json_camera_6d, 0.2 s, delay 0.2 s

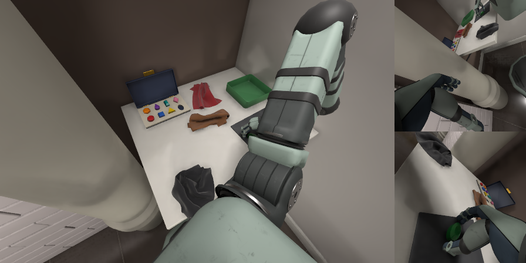R 234 19 640, -1 58 81, -98 -15 10, 52, tips 12 7 105, 20 72 106, 5 72 106, -8 34 55. L -386 353 225, 0 58 82, -16 81 -57, 81, tips 13 10 103, 18 -89 104, 3 -90 105, -11 -90 102. Base. Head -46 54. Camera 553, 0 -58 -81
{"right": {"position": [0.234, 0.019, 0.640], "rotation": [-0.176, 0.798, -0.576, -0.984, -0.147, 0.097], "gripper": 0.052, "thumb": [0.012, 0.007, 0.105], "index": [0.020, 0.072, 0.106], "middle": [0.005, 0.072, 0.106], "ring": [-0.008, 0.034, 0.055]}, "left": {"position": [-0.386, 0.353, 0.225], "rotation": [0.988, 0.130, -0.087, -0.156, 0.806, -0.571], "gripper": 0.081, "thumb": [0.013, 0.010, 0.103], "index": [0.018, -0.089, 0.104], "middle": [0.003, -0.090, 0.105], "ring": [-0.011, -0.090, 0.102]}, "base": [0.000, 0.000, 0.000], "head": [-0.798, 0.948]}

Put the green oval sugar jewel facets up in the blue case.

{"right": {"position": [0.234, 0.019, 0.640], "rotation": [-0.176, 0.798, -0.576, -0.984, -0.147, 0.097], "gripper": 0.046, "thumb": [0.012, 0.007, 0.105], "index": [0.020, 0.066, 0.106], "middle": [0.005, 0.065, 0.106], "ring": [-0.008, 0.034, 0.055]}, "left": {"position": [-0.386, 0.353, 0.224], "rotation": [0.988, 0.129, -0.088, -0.156, 0.807, -0.570], "gripper": 0.081, "thumb": [0.013, 0.010, 0.103], "index": [0.018, -0.089, 0.104], "middle": [0.003, -0.089, 0.105], "ring": [-0.011, -0.090, 0.102]}, "base": [0.000, 0.000, 0.000], "head": [-0.798, 0.948]}
